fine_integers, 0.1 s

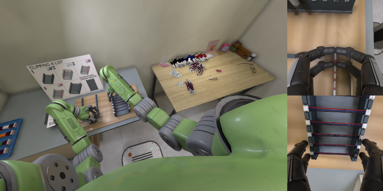R 549 79 57, 0 0 -100, -15 99 0, 126, tips 18 -71 147, 18 71 147, -18 70 147, -18 -72 146. L 428 249 29, 4 -48 -88, -100 -7 0, 0, tips 18 6 130, 18 -6 130, -18 -8 131, -18 9 131. Base. Camera 100 -16 717, 51 -14 -85, -25 -97 0
54900,7891,5707,2380,-31311,23,12610,1832,-7149,14737,1842,7077,14692,-1842,6970,14725,-1842,-7211,14628,42837,24869,2911,20164,-18764,5196,0,1844,574,12978,1842,-624,12962,-1842,-841,13123,-1842,854,13126,0,0,0

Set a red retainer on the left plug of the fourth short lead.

54884,7922,6621,2385,-31316,27,12610,1832,-7872,14446,1842,7806,14412,-1842,7809,14443,-1842,-7873,14450,43557,24172,4915,20166,-18762,5188,0,1844,610,12944,1842,-578,12916,-1842,-541,12940,-1842,552,12944,-5,1,1
